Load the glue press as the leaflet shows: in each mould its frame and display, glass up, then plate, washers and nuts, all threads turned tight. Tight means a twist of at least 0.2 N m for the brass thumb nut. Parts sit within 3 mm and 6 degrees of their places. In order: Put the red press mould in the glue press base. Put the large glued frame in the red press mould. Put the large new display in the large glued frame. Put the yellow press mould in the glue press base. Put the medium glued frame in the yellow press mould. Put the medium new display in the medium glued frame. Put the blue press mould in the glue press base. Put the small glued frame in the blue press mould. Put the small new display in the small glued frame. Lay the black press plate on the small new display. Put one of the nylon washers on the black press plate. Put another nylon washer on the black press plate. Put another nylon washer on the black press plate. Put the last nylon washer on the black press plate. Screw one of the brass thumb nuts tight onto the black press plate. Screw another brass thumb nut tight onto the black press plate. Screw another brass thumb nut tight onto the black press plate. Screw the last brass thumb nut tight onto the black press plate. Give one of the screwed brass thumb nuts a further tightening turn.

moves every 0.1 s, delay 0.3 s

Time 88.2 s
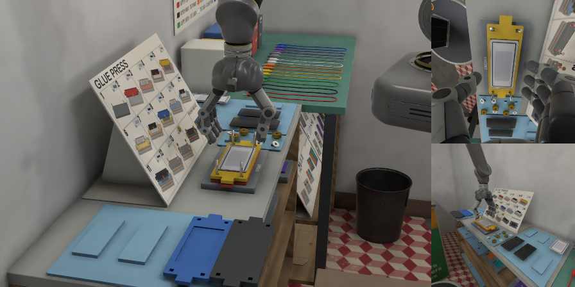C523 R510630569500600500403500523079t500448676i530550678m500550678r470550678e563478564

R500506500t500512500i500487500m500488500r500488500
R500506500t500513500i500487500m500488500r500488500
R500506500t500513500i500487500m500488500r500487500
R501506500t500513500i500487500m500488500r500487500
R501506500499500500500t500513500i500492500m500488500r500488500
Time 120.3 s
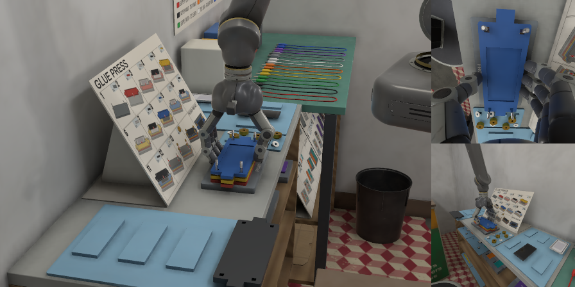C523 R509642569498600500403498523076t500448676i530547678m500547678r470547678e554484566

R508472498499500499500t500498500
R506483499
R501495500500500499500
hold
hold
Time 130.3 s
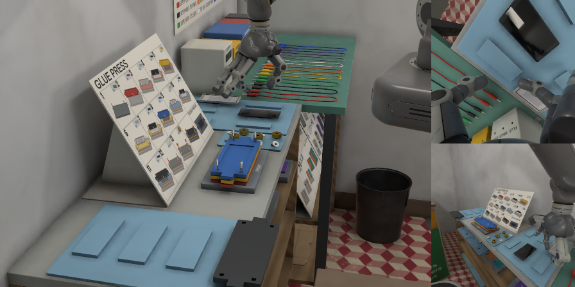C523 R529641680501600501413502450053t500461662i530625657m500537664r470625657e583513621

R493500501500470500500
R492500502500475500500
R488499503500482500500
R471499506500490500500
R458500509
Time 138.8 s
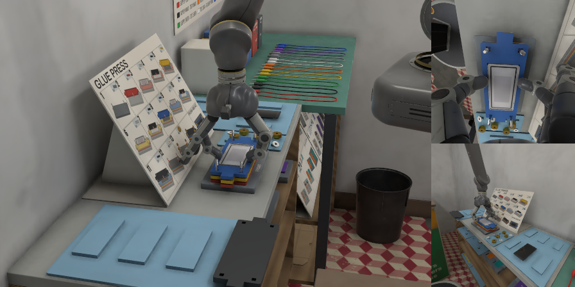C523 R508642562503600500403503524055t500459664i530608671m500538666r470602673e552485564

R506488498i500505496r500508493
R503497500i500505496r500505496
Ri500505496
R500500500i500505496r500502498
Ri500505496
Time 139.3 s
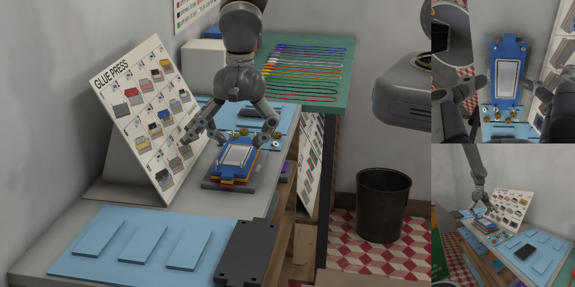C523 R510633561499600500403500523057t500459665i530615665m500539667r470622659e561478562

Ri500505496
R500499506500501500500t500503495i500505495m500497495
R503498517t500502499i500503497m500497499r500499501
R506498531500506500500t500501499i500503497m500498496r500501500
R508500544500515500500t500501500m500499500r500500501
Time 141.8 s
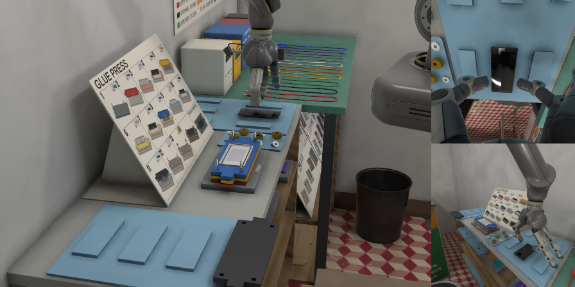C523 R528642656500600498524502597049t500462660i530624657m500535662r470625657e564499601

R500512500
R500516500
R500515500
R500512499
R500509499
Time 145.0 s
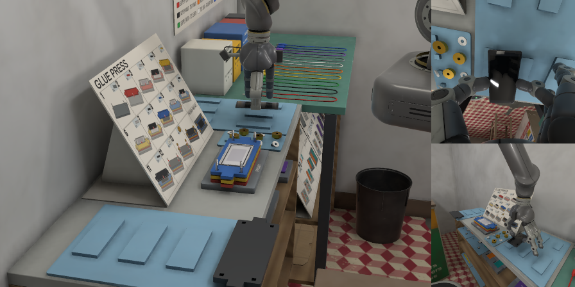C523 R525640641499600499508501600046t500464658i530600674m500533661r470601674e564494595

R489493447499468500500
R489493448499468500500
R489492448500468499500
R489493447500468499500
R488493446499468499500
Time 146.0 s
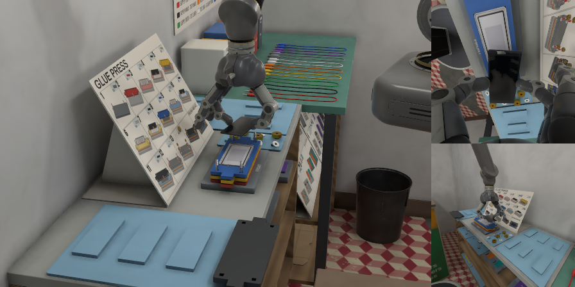C523 R512632581501600500409501542046t500464658i530600674m500533661r470601674e564479571

R499518497
R500511500
R500504500
hold
hold
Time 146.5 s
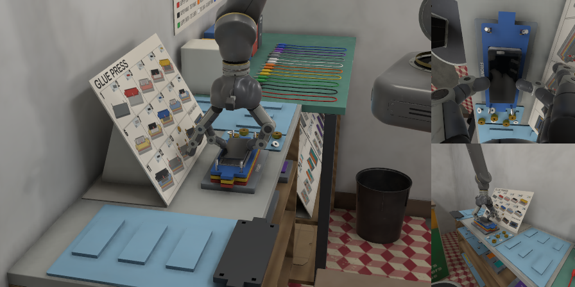C523 R509640568501600500403501523046t500464658i530600674m500533661r470601674e556483567

R501502501
R501503501500501501500
R501503501501501502500
R500503500
R500503500
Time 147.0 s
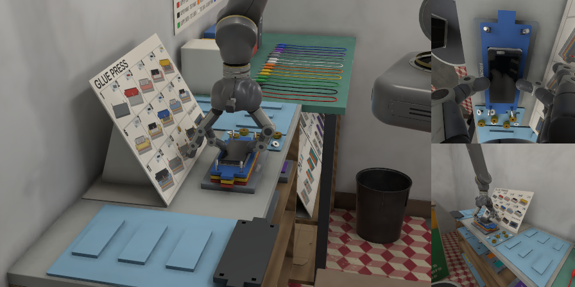C523 R510641568501600500403501523046t500464658i530600674m500533661r470601674e555484567

R500503501
R500503501
R500503500
hold
hold
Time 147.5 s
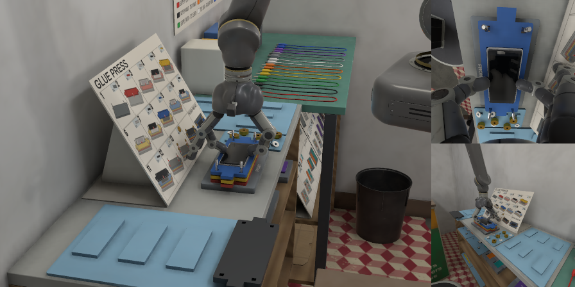C523 R510643569499600501403499524046t500464658i530600674m500533660r470601674e554485566

Rt500502500m500496499r500499500
R500501500t500501500m500499500
R500500500t500499501m500501500r500501500
R500498500t500498503m500502502r500501500
R501487500t500498504m500503504
R502475499
R505468498t500499502i500512493m500502503r500511493
R508469498499500499500t500499502i500516490r500515490
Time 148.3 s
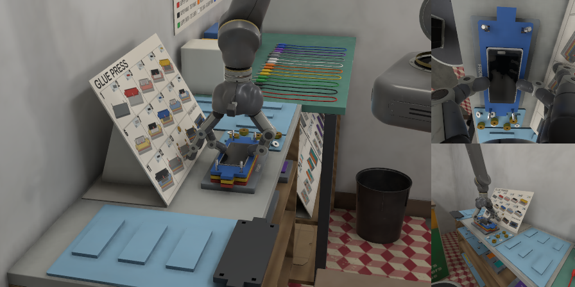C523 R510643569499600501403499524047t500463658i530600674m500534660r470602673e554485566

R505481499t500499501i500516489r500518487
Ri500513490r500513490
R500501500i500509493r500509493
Rt500499500i500506495r500505496
hold
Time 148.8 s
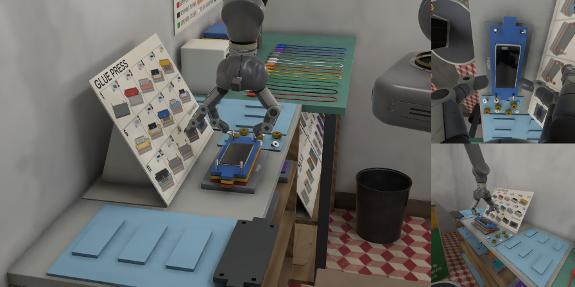C523 R512629568499600501403499524053t500461663i530614665m500538665r470615665e565476564

Rt500492506i500497503m500507505r500496503
Rt500477513i500486511m500523513r500485511
Rt500459514i500476516m500537514r500476516
Rt500457507i500477514m500542507r500473515
Rt500470501i500481510m500526502r500480511
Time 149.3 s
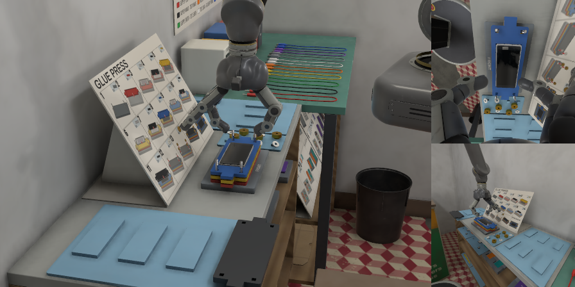C523 R512629568500600500403500524057t500459664i530623658m500539666r470623658e565476564

Ri500488505m500511499r500489505
Rt500494499i500493503m500505499
Rt500496499
Rt500502499i500494500m500497499r500495500
R500501500t500511499i500487500m500489499r500488500
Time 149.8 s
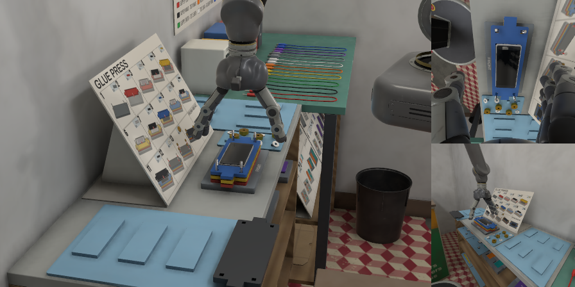C523 R512629568500600500403500524152t500410677i530594677m500587679r470592677e565476564

R499502501t500511500i500488500m500489500r500488500
R499502501t500510500i500488500m500489500r500489500
R499503500t500508500i500488500m500488500r500489500
R499503500t500507500i500488500m500488500r500489500
R498502501t500506499i500488500m500489500r500489500
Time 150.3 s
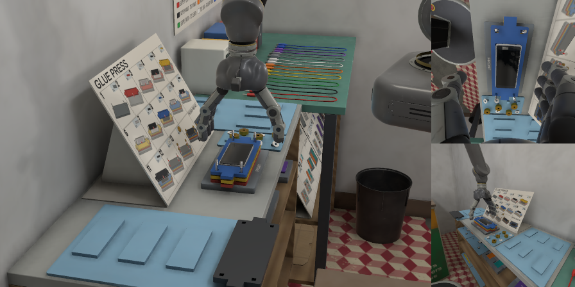C523 R512629568500600500403500524139t500417676i530579678m500579678r470579678e565476564

R498502501t500507499i500488500m500488500r500489500
R499503500t500508500i500488500m500488500r500488500
R499503500t500509500i500488500m500488500r500488500
R499502501t500510500i500488500m500488500r500488500
R499502501t500510500i500488500m500488500r500488500
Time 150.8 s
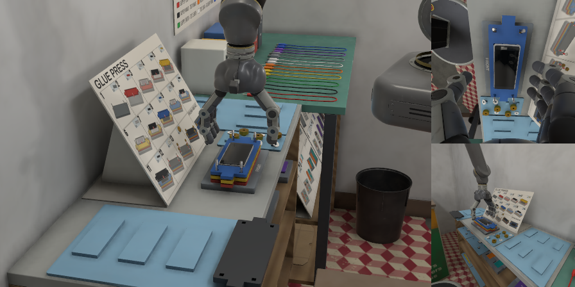C523 R511631568500600500403500524111t500427676i530561678m500562678r470563678e563478565

R499503500t500511500i500488500m500488500r500488500
R499503500t500511500i500488500m500488500r500488500
R499503501t500511500i500488500m500488500r500488500
R499502501500499500500t500511500i500488500m500488500r500488500
R499502500t500512500i500488500m500488500r500488500
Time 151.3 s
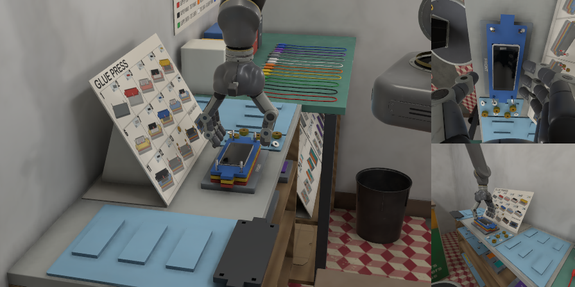C523 R510632569500600500403500524080t500440676i530543678m500544678r470545678e562479565

R499502500t500512500i500488500m500488500r500487500
R499503500t500512500i500488500m500487500r500487500
R499503501t500512500i500494500m500493500r500489500
R500503501t500513500i500494500m500494500r500494500
R500503500t500513500i500496500m500496500r500496500
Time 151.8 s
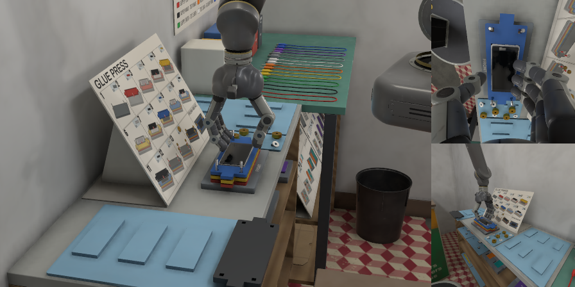C523 R510634569500600500403500523046t500456676i530525678m500526678r470527678e560480566

R500503500t500513500
R500502500t500506500i500499500
R500502500t500503498i500497499m500498499r500498499
R500503500t500504500i500499500m500500499r500500499
R499503500t500503499m500499499r500499499
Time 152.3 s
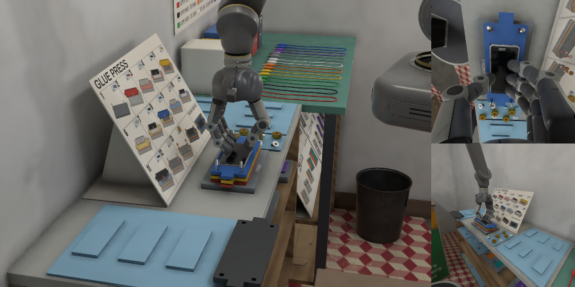C523 R510636569500600500403500523018t500474676i530516678m500516678r470516678e559481566

R499503500t500505499i500498500m500498500r500498500
R500503500i500498499m500498500r500498500
Rt500503499
R501502500t500499501i500501500m500502500r500501500
R501502500t500501500i500501500m500501500r500501500
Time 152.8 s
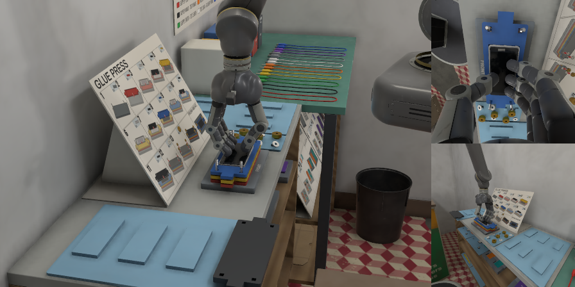C523 R509637569500600500403500523011t500480675i530514678m500514677r470514678e558482567

R500502500t500501501i500502501m500502501r500502501
Ri500501500m500500501r500501500
Rt500502500i500499500m500498500r500499500
Rt500502499
Rm500499499
Rt500501500i500501500m500501500r500501500
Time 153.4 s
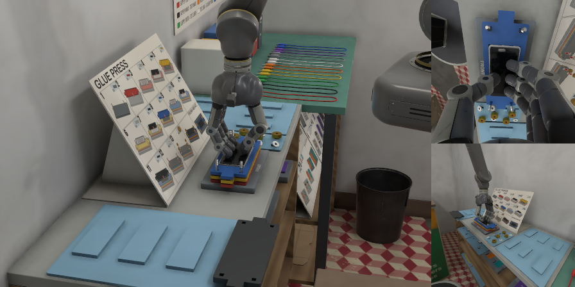C523 R510638569500600500403500523008t500483675i530514678m500514678r470513677e557482566

Rt500499500
R500502499
hold
R500502499t500501500i500499500m500501500r500501500
R500502498m500499500r500500501
Rt500502500
R500502499t500498502i500502501m500502501r500502501
R500500500
R501495501i500503501r500503501
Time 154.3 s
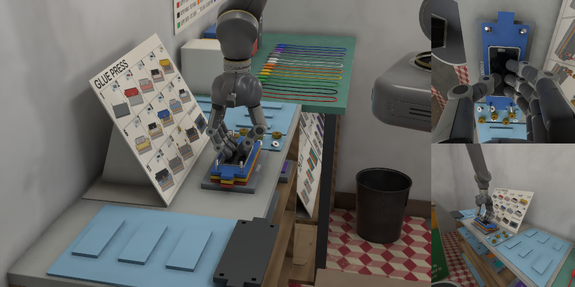C523 R509638568500600500403500523005t500484674i530513677m500513677r470513677e557482566

R501490502t500497501
R501492502t500499500r500501500
R500497501
Ri500499500
hold
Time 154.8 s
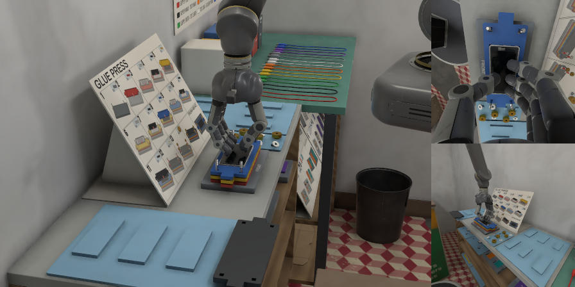C523 R510636569500600500403500523009t500482676i530516678m500515678r470515678e559481566

Rt500496500i500504500m500505500r500504500
R500497500t500488500i500512500m500513500r500512500
R500495500t500480500i500516500m500516500r500520500
R500493500t500475500i500524500m500525500r500523500
R500492500t500472500i500528500m500521501r500521501
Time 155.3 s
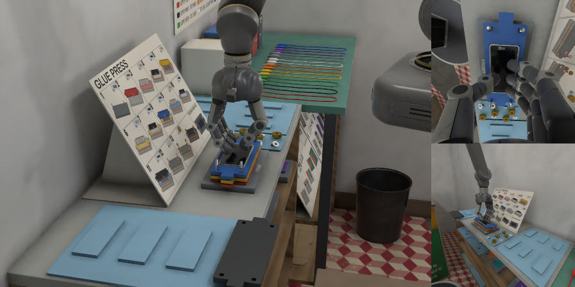C523 R510635569500600500403500523013t500481676i530517678m500517678r470517678e559481566

R500492500t500474499i500527499m500524500r500524500
R500493500i500518499m500519499r500519499
R500494500r500512499
R500495500t500495500
R500496500m500502500
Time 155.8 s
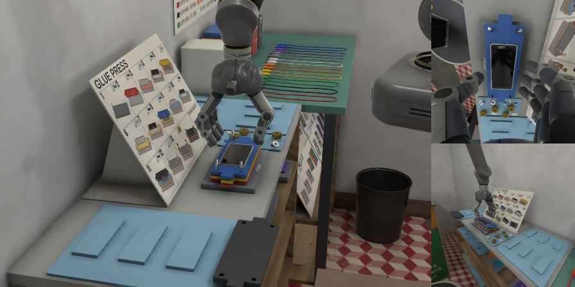C523 R509631569500600500403500523080t500446676i530553678m500549679r470550679e562478565

R500497500
hold
hold
hold
R500502500t500510500i500491500m500491500r500491500
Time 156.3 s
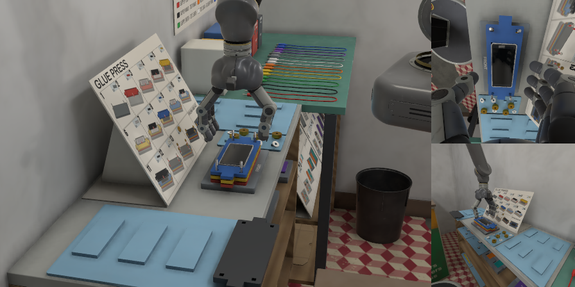C523 R509629569500600500403500523096t500439676i530558678m500559678r470558678e564477565

R500504500t500513500i500487500m500488500r500488500
R500504500t500512500i500488500m500488500r500488500
R500504500t500510500i500488500m500488500r500488500
R500505500t500511500i500488500m500488500r500488500
R500505499t500511500i500488500m500488500r500488500
R500505499t500512500i500488500m500488500r500488500
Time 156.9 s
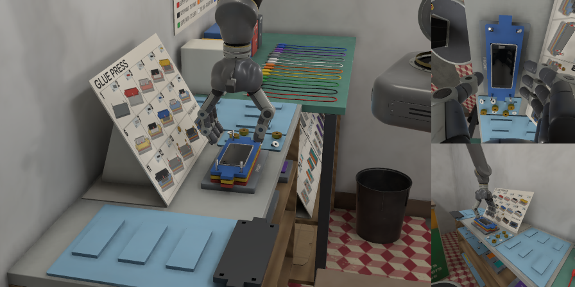C523 R509631569500600500403500523073t500450676i530546678m500547678r470546678e563478565

R501505500t500512500i500488500m500488500r500488500
R500505500499500500500t500512500i500488500m500488500r500488500
R500505500t500512500i500488500m500488500r500488500
R500505500t500512500i500489500m500488500r500489500
R500505499t500511500i500495500m500495500r500495500
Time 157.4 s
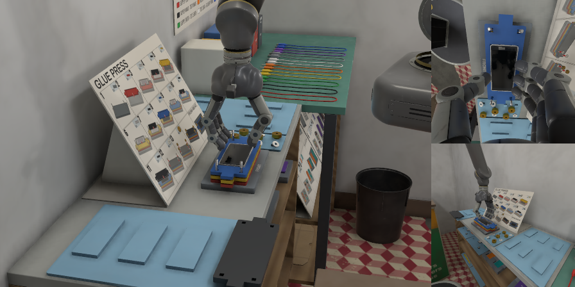C523 R510634569500600500403500523039t500466676i530528678m500529678r470528678e561479566

R500505500t500505500i500496500m500495500r500496500
R500505500i500499500m500499500r500499500
R500504500t500503499i500498500m500497500r500497500
R500504500t500503500m500499500r500499500
R500504500t500503499m500498499r500498499
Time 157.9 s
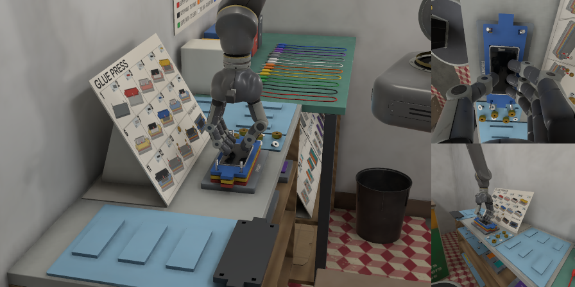C523 R509636569500600499403500523014t500480676i530517678m500517678r470517678e559481567

R500504500t500501500m500500499r500499500
Rm500501500r500500501
Rm500501500r500501500
Rm500500501r500501500
hold
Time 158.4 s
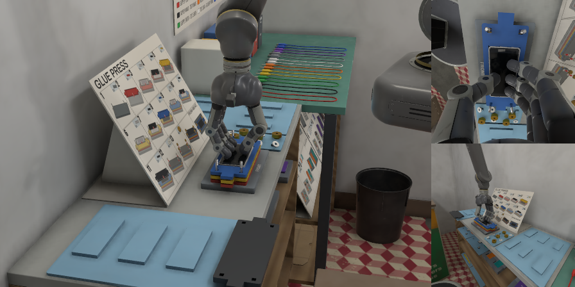C523 R509638568500600499403500523009t500482675i530516678m500515677r470515678e557482567

Rt500500501
R501502501
hold
R501502502
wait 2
R501503502
hold
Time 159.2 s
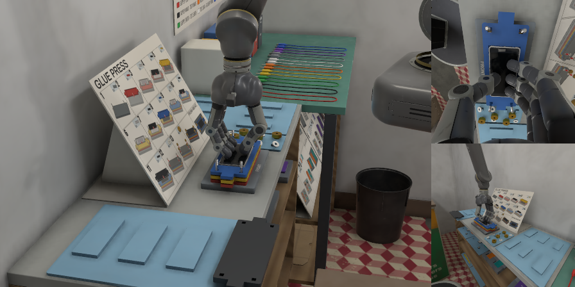C523 R510638569500600499403500523009t500483676i530516678m500515678r470515678e557482567

R500502501
R500496500
R500491498m500501499
R500492498m500501500
hold
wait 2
